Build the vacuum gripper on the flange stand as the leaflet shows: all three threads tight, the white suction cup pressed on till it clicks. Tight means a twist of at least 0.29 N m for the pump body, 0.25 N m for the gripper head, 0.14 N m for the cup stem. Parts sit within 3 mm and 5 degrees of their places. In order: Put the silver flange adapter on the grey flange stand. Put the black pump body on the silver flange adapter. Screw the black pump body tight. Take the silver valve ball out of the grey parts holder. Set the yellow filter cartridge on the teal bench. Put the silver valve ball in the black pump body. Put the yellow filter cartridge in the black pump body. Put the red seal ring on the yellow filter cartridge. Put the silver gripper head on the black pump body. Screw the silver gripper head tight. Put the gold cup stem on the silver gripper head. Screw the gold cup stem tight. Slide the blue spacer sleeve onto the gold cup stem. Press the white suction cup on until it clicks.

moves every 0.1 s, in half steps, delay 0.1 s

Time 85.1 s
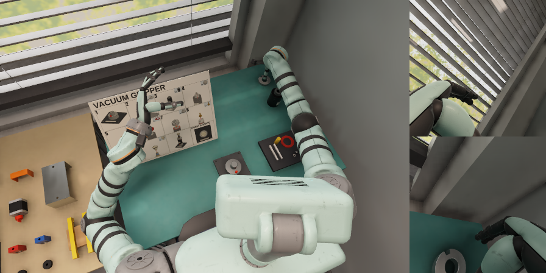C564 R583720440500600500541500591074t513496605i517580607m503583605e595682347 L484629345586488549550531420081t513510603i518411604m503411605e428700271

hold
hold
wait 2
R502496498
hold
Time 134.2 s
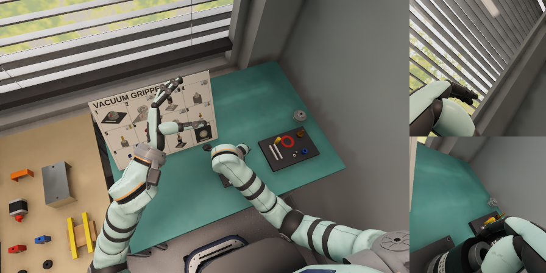C564 R539709329500600500576500565049t514506604i519567605m504568605e575692268 L498604316587488549550531419081t513510603i518411604m503411605e448676240

R506496496500458500500t499499500m500502500e562506535
R504496498500432500500t498499500i500502500m500502500
R502498498500410500500t498498500i500502500m500503500
R502500498498402500500t499496500i500506500m500506500
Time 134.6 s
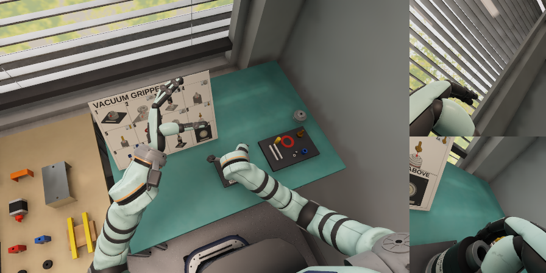C564 R539709328500600502544499590054t514503604i519570605m504570605e589693275 L498603316587488548550532419081t513510603i518411604m503411605e448676240

R502500498496400500500t499497500i499506500
R502498498496398500500t499500500i499504500
R502496496498398500500t499502500
R502494494498398502500
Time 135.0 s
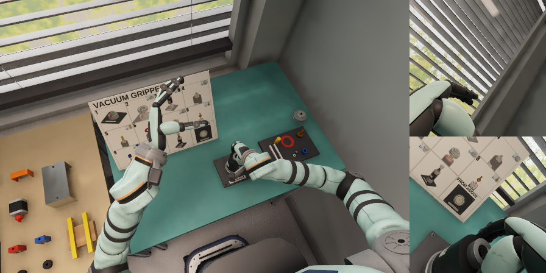C564 R539710328501600501470500595062t513501604i518575605m504576605e617679294 L498604316587488548550531419081t513510603i518411604m503411605e448676240

R502494494498398502500t500502500
R502496496498400502500
R502496498498400502500
R502496500498400500500
